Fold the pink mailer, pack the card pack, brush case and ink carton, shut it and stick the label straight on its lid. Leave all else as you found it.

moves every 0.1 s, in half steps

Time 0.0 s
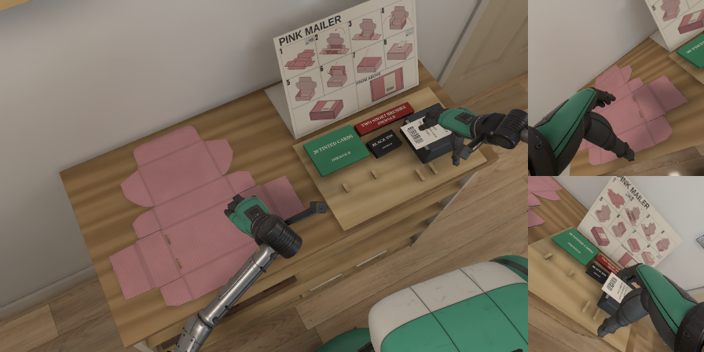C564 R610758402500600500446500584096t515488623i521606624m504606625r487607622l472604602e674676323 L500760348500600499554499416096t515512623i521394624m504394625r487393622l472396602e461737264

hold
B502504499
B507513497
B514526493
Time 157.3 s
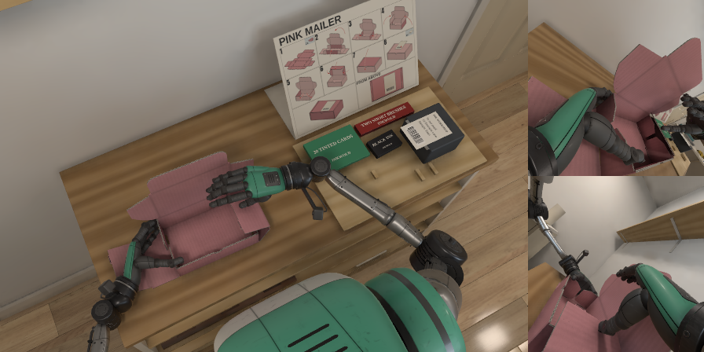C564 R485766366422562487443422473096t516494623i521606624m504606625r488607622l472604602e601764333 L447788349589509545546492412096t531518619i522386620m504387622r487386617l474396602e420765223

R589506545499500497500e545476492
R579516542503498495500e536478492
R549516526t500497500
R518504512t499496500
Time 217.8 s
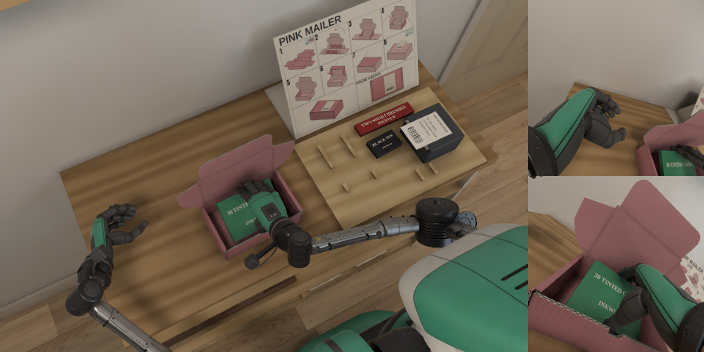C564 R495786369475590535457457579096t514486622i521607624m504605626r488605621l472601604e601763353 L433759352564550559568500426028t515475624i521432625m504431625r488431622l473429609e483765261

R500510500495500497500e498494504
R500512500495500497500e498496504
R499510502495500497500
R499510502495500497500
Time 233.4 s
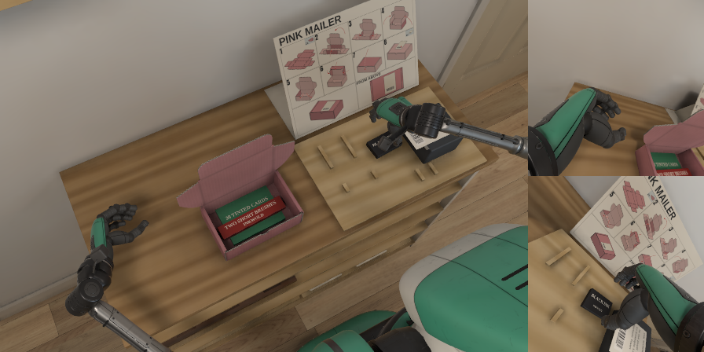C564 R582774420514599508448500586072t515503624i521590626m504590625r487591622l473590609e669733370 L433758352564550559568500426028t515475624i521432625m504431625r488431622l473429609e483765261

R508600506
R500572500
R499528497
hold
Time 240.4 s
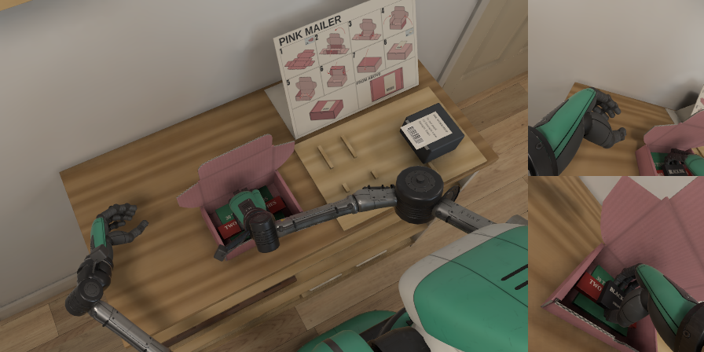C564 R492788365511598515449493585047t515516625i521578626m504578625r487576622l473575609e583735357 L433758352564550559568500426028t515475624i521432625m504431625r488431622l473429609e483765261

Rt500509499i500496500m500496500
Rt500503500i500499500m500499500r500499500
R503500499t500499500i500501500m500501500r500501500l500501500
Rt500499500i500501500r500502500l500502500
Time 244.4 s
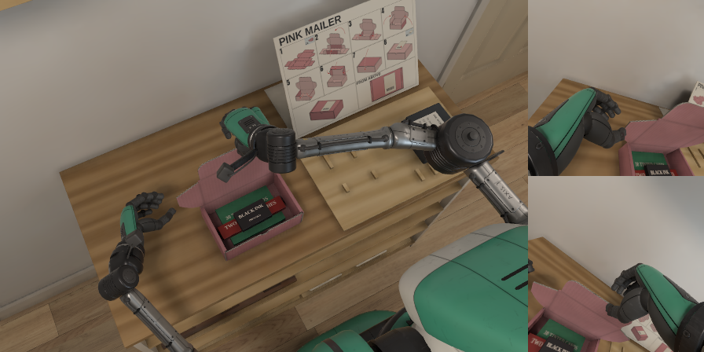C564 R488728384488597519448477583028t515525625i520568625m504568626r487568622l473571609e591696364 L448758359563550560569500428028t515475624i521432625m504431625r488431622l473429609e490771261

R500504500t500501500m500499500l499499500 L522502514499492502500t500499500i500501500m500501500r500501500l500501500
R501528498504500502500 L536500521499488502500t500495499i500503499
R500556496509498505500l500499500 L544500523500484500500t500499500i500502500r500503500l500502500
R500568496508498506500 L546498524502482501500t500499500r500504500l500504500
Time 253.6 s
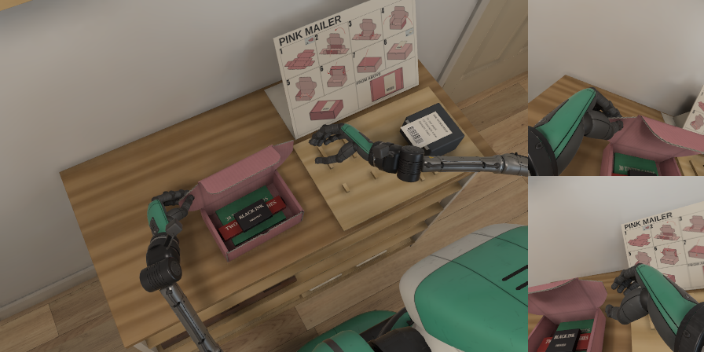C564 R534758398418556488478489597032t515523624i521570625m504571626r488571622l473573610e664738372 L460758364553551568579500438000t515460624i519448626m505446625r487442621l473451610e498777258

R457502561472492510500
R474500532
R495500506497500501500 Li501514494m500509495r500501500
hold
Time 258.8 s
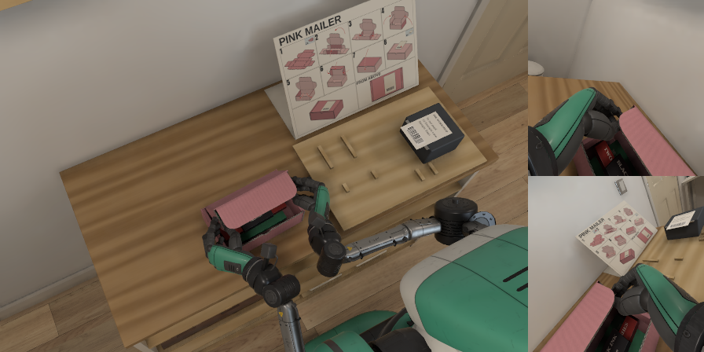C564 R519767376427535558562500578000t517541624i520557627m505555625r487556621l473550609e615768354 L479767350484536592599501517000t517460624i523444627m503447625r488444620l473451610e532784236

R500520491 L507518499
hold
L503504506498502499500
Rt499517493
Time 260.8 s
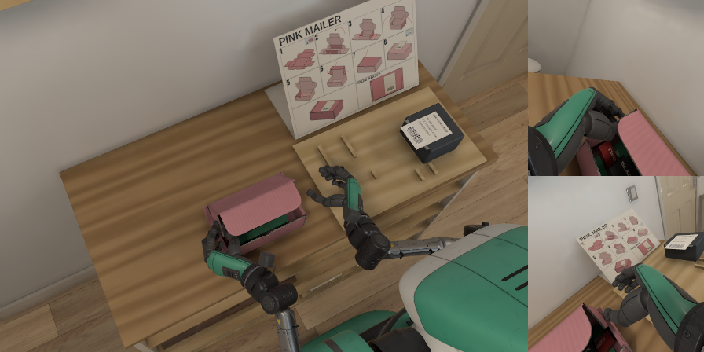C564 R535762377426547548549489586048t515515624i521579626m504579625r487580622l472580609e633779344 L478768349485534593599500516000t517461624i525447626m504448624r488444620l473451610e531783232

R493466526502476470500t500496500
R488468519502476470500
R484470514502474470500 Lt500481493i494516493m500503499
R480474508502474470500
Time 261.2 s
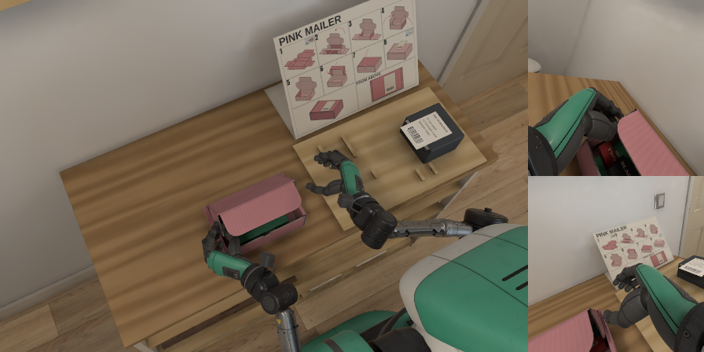C564 R533756380431562536530479593053t515513624i521581626m504581626r487581622l472583610e632774351 L478768349485534593599500516000t516461624i520447626m504448625r488444620l473451610e531783232

R477476501501476469500
R472478497501476469500e467470532
R466480491500476470500e464468531
R464482490501476471500e461468527
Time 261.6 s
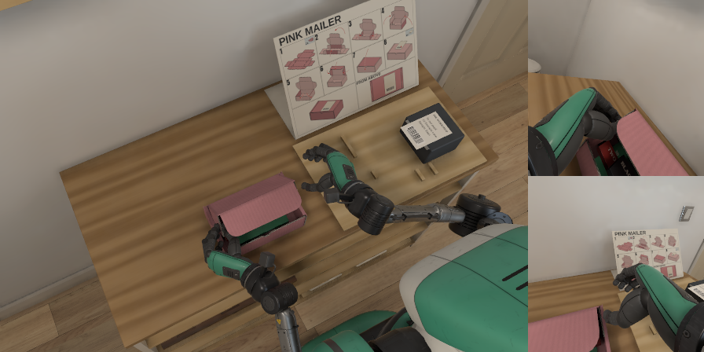C564 R527752379440576526509475596053t515513624i521581626m504581626r487582622l472583610e626768358 L479768349485534593599500516000t515461624i517448626m504448625r488444620l473451610e531783232

R464482488502474470500
R464482486502474470500e455462526
R463482485501476469500e455456526
R463486485501476469500e453456521
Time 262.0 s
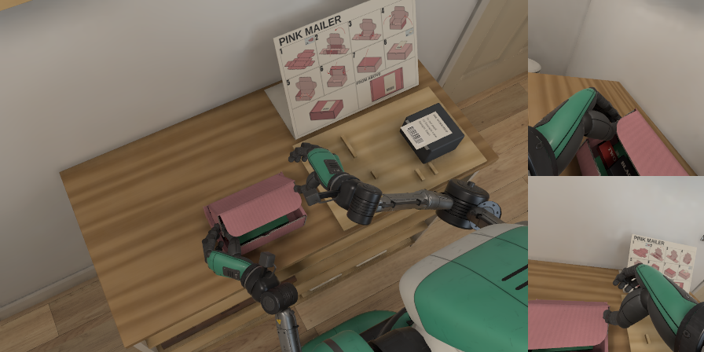C564 R520749376455588517487474596053t515513624i521581626m504581626r487582622l472583610e617760363 L479768349485534593599500516000t515461624i517448626m504448625r488444620l473451610e531783232

R460488481502474470500e452460513 Lt500481493i503516493
R457496475501474471500e451460511
R453502469501476471500e451450511
R449510464502476470500e452440513
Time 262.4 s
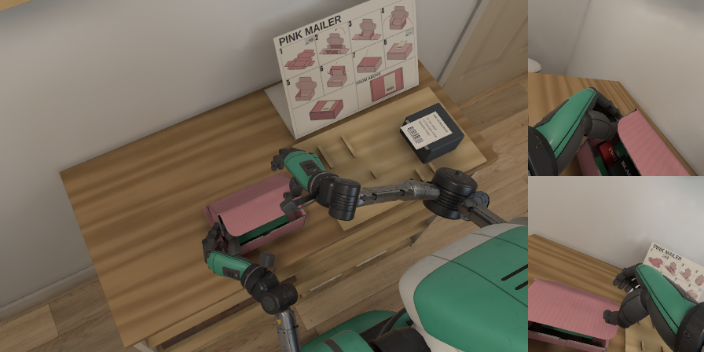C564 R512749370472595512465478591053t515513624i521581626m504581626r487582622l472583610e607751365 L478769349485535593599500516000t516461624i521448626m504448625r488444620l473451610e531783232

R447516459501476469500e453432512
R448520457500476470500e450440501 Lt498481492i499515493m500502499
R447520454501476471500e446450487
R458518464501480476500e456464486 L500502500
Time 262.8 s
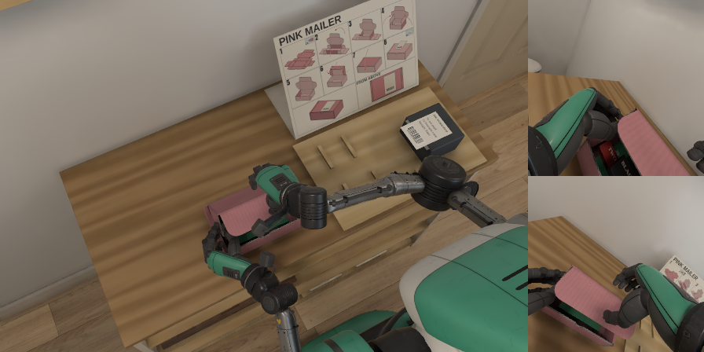C564 R502754361491599510447487584053t515513624i521581626m504581626r487582622l472583610e596739366 L478769349485535593599500516000t516461624i521447626m504447625r488444620l473451610e531783232

R478508482e477478492
hold
R502498501
hold
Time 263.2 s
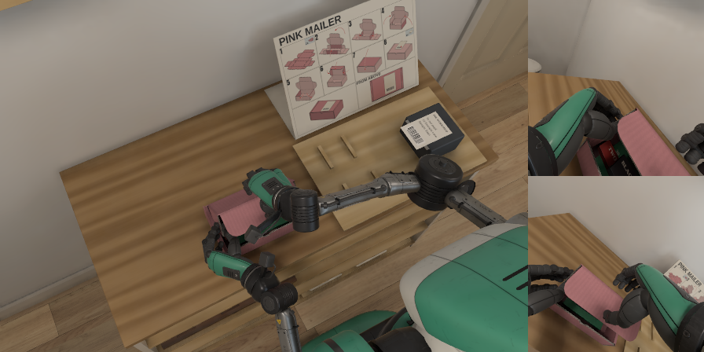C564 R501754360494599509444489582053t515513624i521581626m504581626r487582622l472583610e593736365 L479769349485535593599500516000t516461624i521447626m504447625r488444620l473451610e531783232

R500500500498500499500 Lt497486495i499512495
R501508503493504496500e498492504 L500500500t499495499i500504499m500501500
R503514504488508493500e497482505 L500498500t500501500i500499500m500499500r500499500l500499500
R503518506484510492500e496476507 L502498501500498500500t500501500m500498500r500498500l500498500
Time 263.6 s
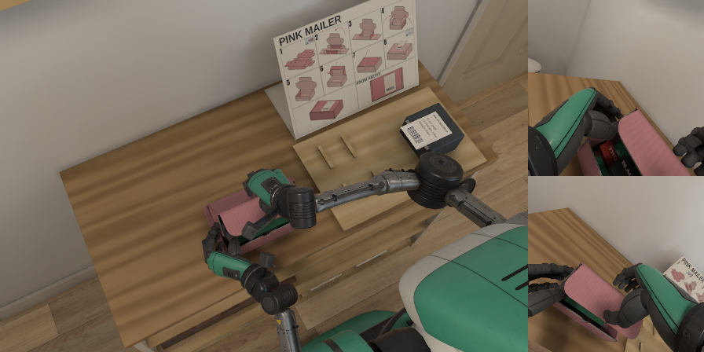C564 R501756360497600504447495585053t515513624i521581626m504581626r487582622l472583610e593735365 L478769349485535593599500516001t517463625i522446626m504447625r488444620l473451609e531783232

R502516505484510492500e497474505 L501496498t500499500i500501500m500501500r500499500l499500500
R502516505489506494500e499480506 L507498486500500500500t500499500i500501500m500500499l500499500
R501512503e502486505 L510496472t500503499i500497499m500497500r500497500l500497500
L508498459t499509499i500490499m500490500r500490501l500487500
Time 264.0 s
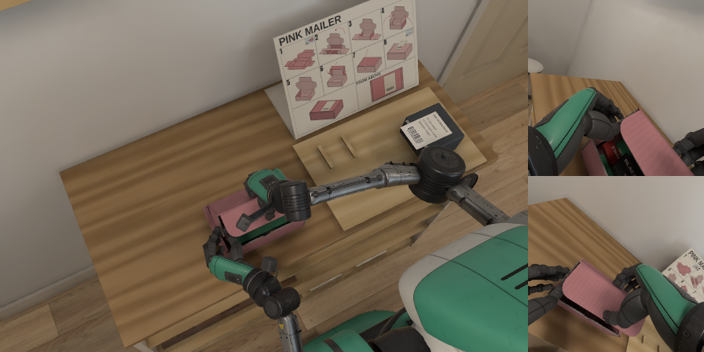C564 R501759361500600498450502587054t515512624i521582625m504581625r487582622l472583610e593731366 L480768346485535592599500516005t517464625i522445626m504445625r488441620l473448609e532782229

R500504500m499499500 L502498462t498517498i499482498m500485500r500489501l499479500
Ri500499500 L500500479t498515500i499484500m500485501r500486501l500483500
R500502500t499501500 Lt499508500i499491500m500490500r499490500
L500500500r499495500l501494500
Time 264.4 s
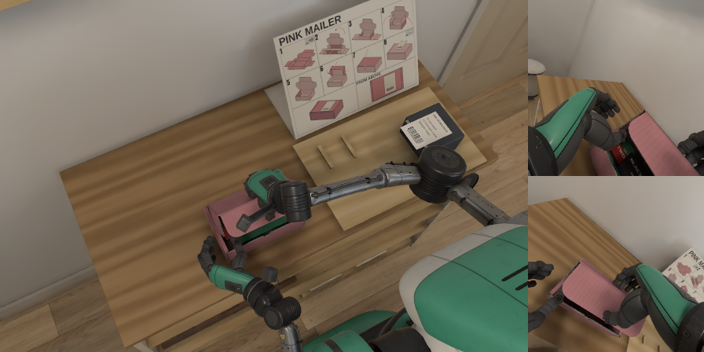C564 R501759361500600498450502587054t515512624i521582625m504581625r487582622l472583610e593731367 L480768342485535593599500516036t515479624i521427625m504428625r488426621l472429610e534780224

Ri500498500 Lr499500500
Lr500502500
L500500500
Rm500499499
Rt499502500 L500502500
hold
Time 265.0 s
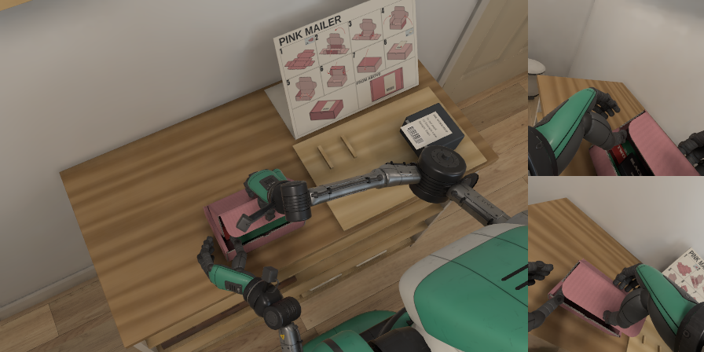C564 R501759361500600498450502587054t515512624i521581625m504581625r487582622l472583610e593731367 L480768342485535593599500516037t515479624i521427625m504427625r487427621l473426610e534780224

Rm501499500
hold
hold
Rt500502500 L482498491500506500500
L463494480500512500500e446474460
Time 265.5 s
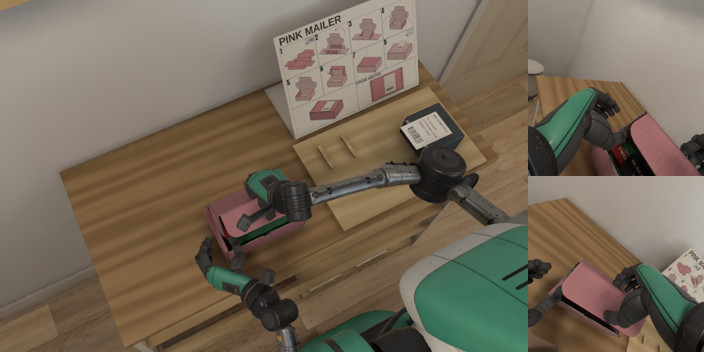C564 R501759361500600498450502587053t515513624i521581625m505581625r487582622l472583610e593731367 L478768341487535593599500514037t515479624i521427625m504427625r487427621l473426610e533779223

L444490473500518500500e421456445
Rt500501500i500498499 L440488477499522502500t500498500i500502500m500502500r500502500l500501500
R504506497508500502500e506490505 L447486493495528509500t500492500i500508500m500508500r500508500l500507500
R507514495517500507500m499500501e510482512 L461488509491532518500t500489500i500511500m500511500r500511500l500510500
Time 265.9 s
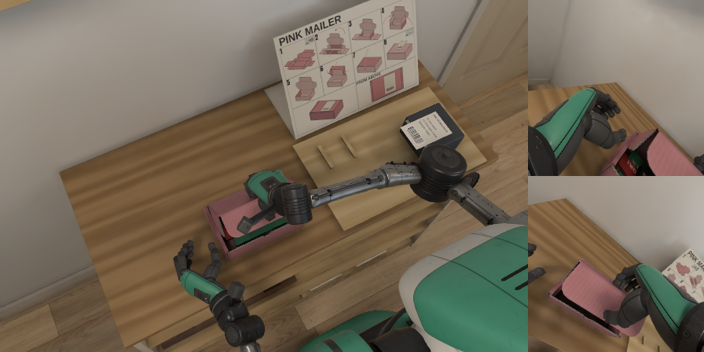C564 R502760361499600501450498587053t515513624i521581625m505581625r487582622l472583610e593730367 L467766338502537593600504496027t515475624i521432625m503432625r487432621l473430610e516769213

R506520497519500510500i499498500e512488511 L471490516491532522500t500495500i500505500m500504500r500505500l500505499
R502526501519500510500 L474494520491532522500t500495499i500503499m501501500r500505500l500505499
R498526508514500507500i499498501 L474492520491532522500t500501500i500502500m500502500r500502500
R496528512509502505500 L471494521489532521500t500498500i500503500m500504500l500503500
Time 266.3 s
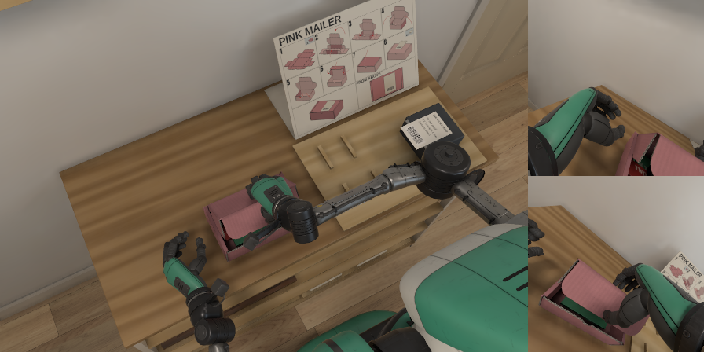C564 R502763362493599513450486586052t515513624i520580625m504581626r487582622l472583610e596729368 L463765341515543589596517476018t515469624i521437625m504436625r487438622l473436609e498755210

R494528515i500499501 L471492521489532521500t500498501r500501500
R494530515498500499500 L473492522491532522500t500499500i501500500m501500500
R494528515493500496500i501499500 L474492520490532524500t501493498i500504499m500502499
R493524514491500495500i501499500 L474494520491532522500t500498500i500501500m500501500
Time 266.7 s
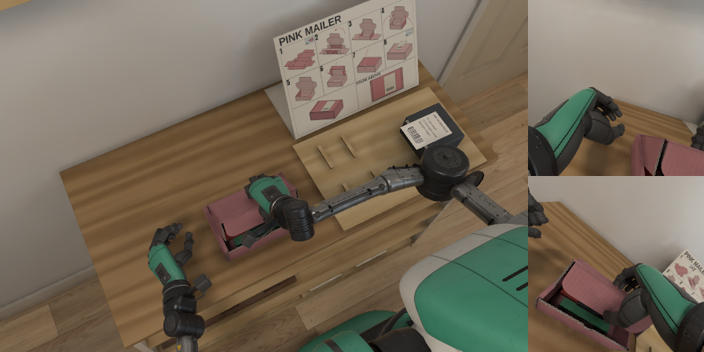C564 R500769364494599511451487586053t515512624i521580626m504581626r487582622l472583610e596731368 L457764345528554580582530451010t516465623i521441625m504439625r487439621l473437609e483737213

R495520509498500499500t499501500 L476494519490530519500t500495499i500502500
R499522502505500503500 L480494517491526518500t501489496i500505498m500503499
R504520497511500506500i500500499 L487494516494522515500t499502501i500499501m500499501
R504516497509500505500t500503500m501500499 L493496512496518512500t499505502m500499501
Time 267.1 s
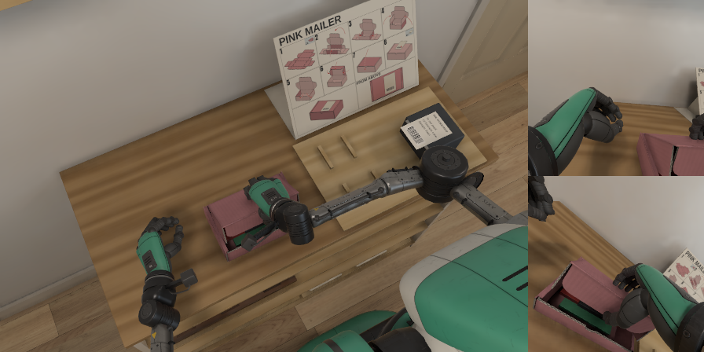C564 R500772364492598515451482585055t515511624i521581625m504581626r487582622l472583610e596733368 L454763348535561571568536436005t516462623i521442625m504440625r487439621l473437609e474721220

R504514497507500504500t500504500 L494498508495514509500i500496501
R503514499505500503500 L493500505494512508500i500499500
R503514499505500503500t500505500i500500501 L493500505494512508500
R503512499505502503500i500499501 L495500506495512509500
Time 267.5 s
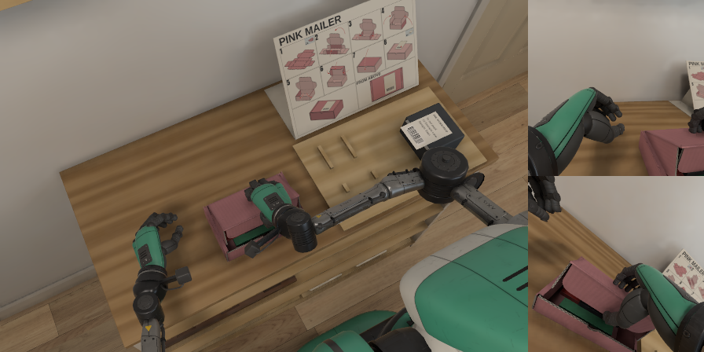C564 R501773364489597520451477584055t515511624i521582625m504582625r487582622l472583610e597734368 L453763349537565566559538429012t515466624i521440625m504440626r487439621l473437609e472719223

R502514496505502503500t500503500m500500501r500499500 L493498510495518513500
R502516496t500507500i500495500m500498500r500495500l500495500 L494498512492526519500
R504518493502500501500t501508500e502502501 L493498514489530521500
R507518490 L498500512489530521500
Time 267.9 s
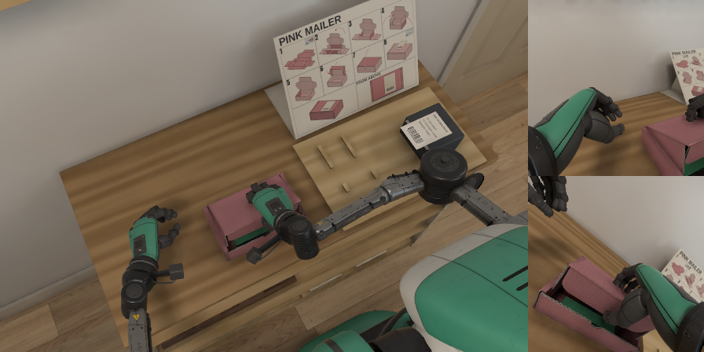C564 R501775363487596523452473584055t515513625i521582625m504583625r487578622l472579610e597735368 L452763351540574555541540418012t515466624i521440625m504440626r487439621l473437609e469717228

R506514492500500500500m500496500r500499500 L498500508493522514500
Ri500494500
Rt500505499
hold
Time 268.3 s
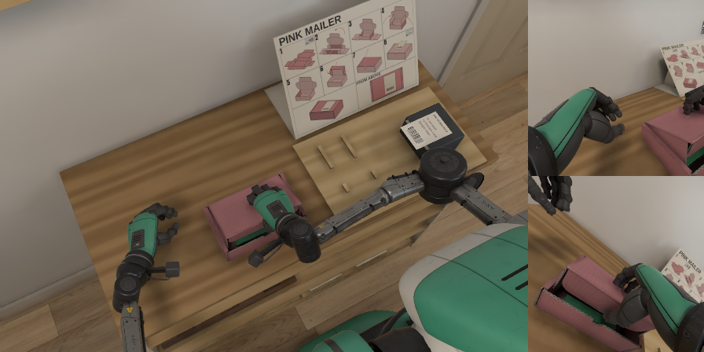C564 R502776362486596524452472583054t515514625i521582626m504584625r487579622l472579610e597735368 L452763351540577550533540414012t515466624i521440625m504440626r487439621l473437609e468716231

R501504498
hold
R502504496493500496500 L504500502498504504500
R503504495485500490500 L506498505496516512500
R504506493476500485500t500503500i500496500m500497500 L509498509492528519500
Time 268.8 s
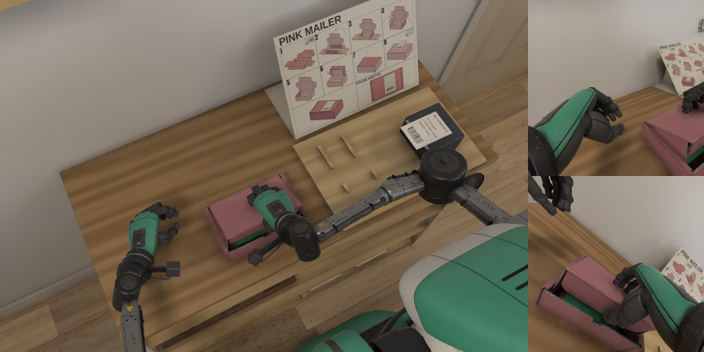C564 R502776362489597521452477584055t515513624i521582626m504584625r487578622l472579610e597735368 L452763352540578548528540412012t515466624i521440625m504440626r487439621l473437609e468716232

R505506491471500482500t500501500i500499500m500499500r500501500 L508500511491534522500e487476538
R505510491469500482500t500499500i500501500m501500500l500501500e497498496 L509502509488534523500e487470543
R504514493471498482500m500499500r500503500l500502500e493506496 L509500509489532521500e488464544
R503522495473498483500t500501500i499499500m500499500r500505500l500507500e493514496 L510502507489532521500e491466543
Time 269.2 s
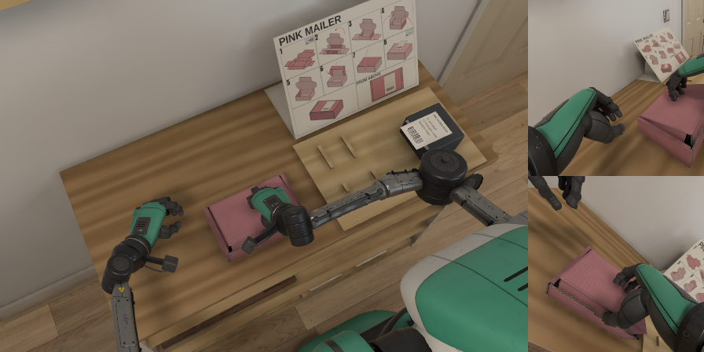C564 R503777360499600503450497587064t515509624i522586626m505589625r487579622l472579610e596735367 L454764353536587533501535406012t515466624i521440625m504440626r487439621l473437609e465710241

R499518497473500486500i499497500m499495500 L509500509491532522500
R498514499479500489500 L508498506492528520500
R500512500488500493500t500501500i500501500m500499500 L505500503494516511500
Rt500509500i500496500m500499500 L502498501498506504500
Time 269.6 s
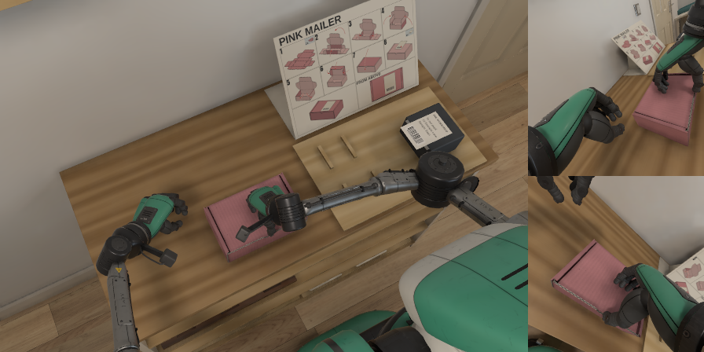C564 R503779359506599490450511586060t515510624i520586625m504585625r487583622l472586610e595736366 L455764354530593522479529407012t515466624i521440625m504440626r487439621l473437609e464706247

R501512498t499500500i501497500m500498500
R501512498t500498500m500497500
R502512496496500495500i501496500m500497500
hold
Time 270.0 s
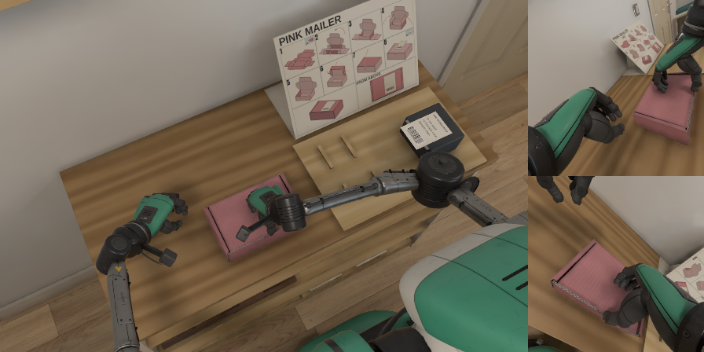C564 R503779360506599490451511586058t515511624i521585625m504583625r487583622l472586610e595736366 L455764354530593522479529407012t515466624i521440625m504440626r487439621l473437609e464706248

Rt500499500
R502510496i500495501
R511480497496496495500m500501500 L503502504496510507500
R525444495494492495500t500501500m500498500r500498500l501499500 L506504505493522514500
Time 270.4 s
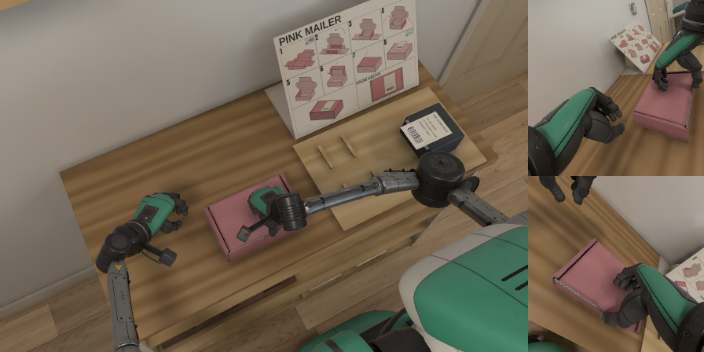C564 R504777359507599489450513585057t515511624i521582626m504583625r487583622l472586610e595736366 L456765354528594519474527407012t515466624i521440625m504440626r487439621l473437609e464705248

R551426497496482491500t500507500i500494500m500493500r500493500l501494500 L510504507490530519500
R582440494495472488500t500512500i500490499m500488500r500488500l500489500 L511502508491532522500
R597458504497466485500t500511500i500489500m500489500r500489500l500490500e573484543 L512502507490534524500
R595470516495464484500t500503500i500494500m500495500r500494500l500497500e575484537 L512502507490534524500
